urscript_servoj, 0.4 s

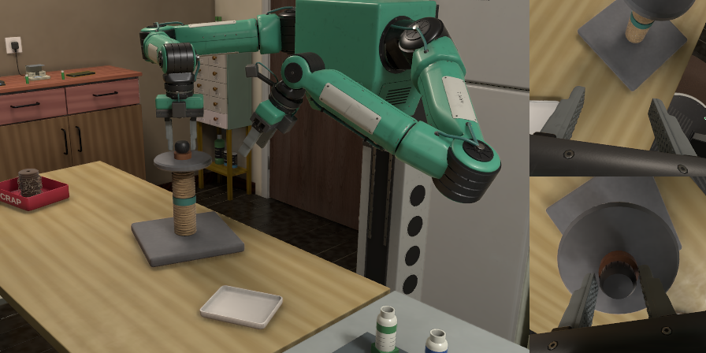R joints 85 31 -87 106 -94 91 -164, 541 -90 258, -1 0 -100, -86 52 1, 43. L joints 47 49 -44 131 -106 82 4, 480 133 297, 24 -50 -83, -90 -44 1, 67. Torso joints 733. Base. Camera 1204 1216 659, -54 -78 -32, -82 57 0
servoj([1.4808, 0.5489, -1.5241, 1.8515, -1.6401, 1.5949, -2.8683]) # right
rq_move(155) # right
servoj([0.8238, 0.8493, -0.7606, 2.2889, -1.8580, 1.4244, 0.0716]) # left
rq_move(99) # left
set_torso([0.733])
set_base([0.000, 0.000, 0.0000])

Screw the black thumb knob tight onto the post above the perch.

servoj([1.4812, 0.5464, -1.5262, 1.8514, -1.6406, 1.5958, -2.9342]) # right
rq_move(169) # right
set_base([0.000, 0.000, -0.0002])
